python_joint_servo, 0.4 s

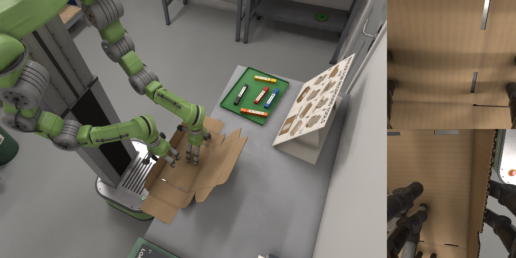R joints -23 -33 54 86 139 119 -16, 399 -61 868, 17 7 -98, -99 3 -17, 63, tips 18 -38 147, 18 41 147, -18 41 147, -18 -37 147. L joints -18 1 27 71 43 -123 -29, 485 68 814, 1 0 -100, 0 100 0, 126, tips 19 75 146, 18 -75 146, -18 -75 147, -18 74 146. Torso joints 759. Base. Camera 816 -459 1900, -31 47 -83, 90 44 -9
right.servo_j([-0.408, -0.581, 0.942, 1.504, 2.434, 2.075, -0.271])
right.gripper.move(0.063)
right.move_thumb(0.018, -0.038, 0.147)
right.move_index(0.018, 0.041, 0.147)
right.move_middle(-0.018, 0.041, 0.147)
right.move_ring(-0.018, -0.037, 0.147)
left.servo_j([-0.309, 0.026, 0.473, 1.247, 0.746, -2.155, -0.514])
left.gripper.move(0.126)
left.move_thumb(0.019, 0.075, 0.146)
left.move_index(0.018, -0.075, 0.146)
left.move_middle(-0.018, -0.075, 0.147)
left.move_ring(-0.018, 0.074, 0.146)
torso.move(0.759)
base.move(0.000, 0.000, 0.000)

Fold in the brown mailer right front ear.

right.servo_j([-0.339, -0.374, 0.891, 1.307, 2.467, 2.056, -0.324])
right.gripper.move(0.047)
right.move_index(0.018, 0.034, 0.147)
right.move_middle(-0.018, 0.033, 0.147)
left.servo_j([-0.307, 0.029, 0.451, 1.240, 0.730, -2.121, -0.544])
left.gripper.move(0.119)
left.move_thumb(0.018, 0.068, 0.149)
left.move_index(0.018, -0.071, 0.148)
left.move_middle(-0.018, -0.073, 0.147)
left.move_ring(-0.018, 0.071, 0.148)
